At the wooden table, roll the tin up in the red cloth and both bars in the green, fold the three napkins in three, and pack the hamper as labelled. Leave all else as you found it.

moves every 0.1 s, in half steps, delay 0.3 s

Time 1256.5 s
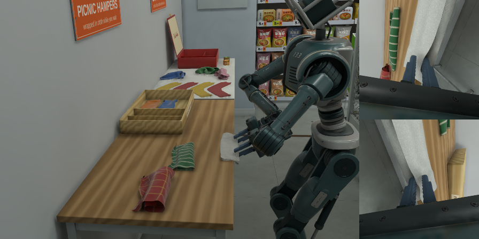C519 R557674661413548511452412506013e582624724 L552673622413547511547588494014e572629549

R513496497498500494500 L513496497499500493500
R523494497500500490500 L523494497497500490500
R528494496500500487500 L526494497499500488500
R528494496497500487500 L526494497499500488500
R523494497499500488500 L523494497499500488500
R517496499498500491500 L519496498498500491500
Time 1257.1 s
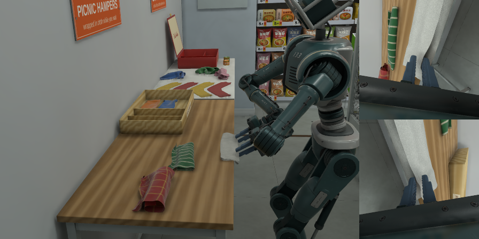C519 R561673661416552511448415506013e583624724 L556673622415552511552585493014e572629549

R512496499499500496500 L513498497499500493500
R507498499500500497500
L503500500
R500500500
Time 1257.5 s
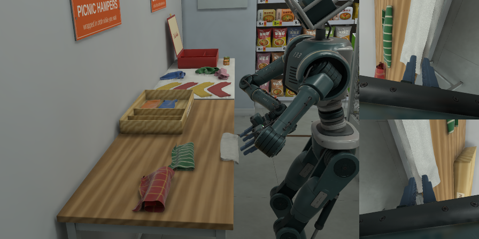C519 R565672660420559510442419508013e584625724 L560671621420559510558581492014e573629548

hold
R498500501500500500540 L500500500500500500540
R500504500500500500540 L500504500500500500540e495498507
R500510500500500500540 L500510500500500500540
R502518499500500500533 L500516500500500500532
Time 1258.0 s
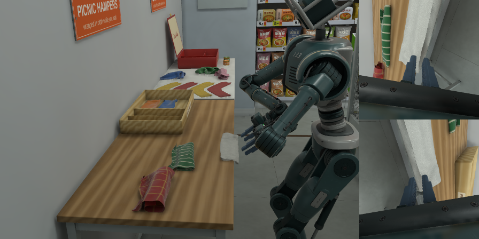C519 R566672660420559510441420507013e584625724 L561672621420559510559581493014e573629548

R500520500 L500520500500500503500
R497520500501500504500 L496522501501500504500
R491520502501500507500 L491518502502500506500
R484514502500500510500 L486514501502500509500
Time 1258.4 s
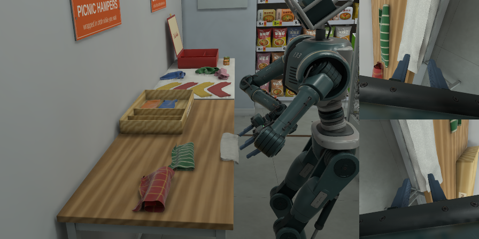C519 R566675660420559510441419507049e584626724 L561674621420559510558581493051e573630549

R480508503500500510500 L480508503500500510500
R477504503501500512500 L477504503500500513500
R477502503501500512500 L477500503503500513500
R478502502501500512500e507506502 L480502503501500512500
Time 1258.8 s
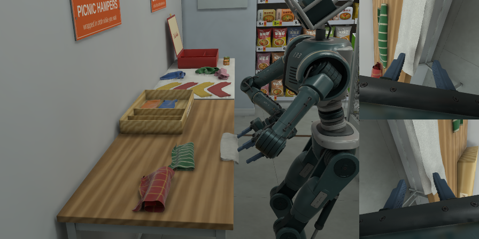C519 R563677661417555511446416507055e585627724 L559677621417555511554584493056e574631549

R481502502501500512500e512510506 L481502502500500510500
R487502503e513512507 L484500502501500507500
R491500502501500504500e511510507 L490500500501500504500
R496500501 L496500501
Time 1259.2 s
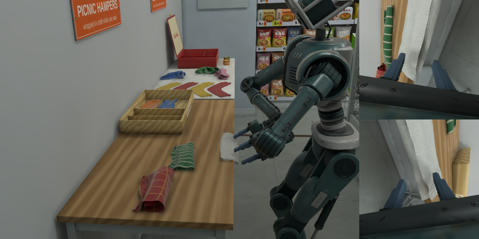C519 R559678661413547511453412506055e586628724 L554678622412547511547588494056e573631550

R497500500
hold
hold
hold
